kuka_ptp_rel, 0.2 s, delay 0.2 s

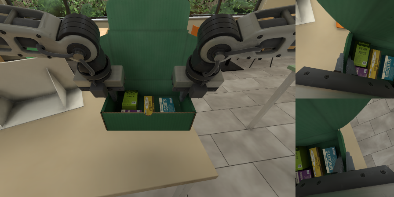R joints 119 38 -109 119 -93 75 81, 436 -119 984, 38 0 -93, 0 -100 0, 9. L joints 119 37 -108 118 -92 75 81, 438 116 983, 37 0 -93, 0 -100 0, 9. Torso joints 357. Base. Head 0 40. Camera 126 0 1239, 77 0 -64, 0 -100 0

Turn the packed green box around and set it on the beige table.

R: PTP_REL {A1 -3.31, A2 0.48, A3 -1.46, A4 -3.35, A5 -2.84, A6 -2.92, A7 -4.87}
R: GRIP(0.0)
L: PTP_REL {A1 -3.19, A2 -2.86, A3 -1.44, A4 -3.46, A5 -2.69, A6 -1.43, A7 2.05}
L: GRIP(0.1)
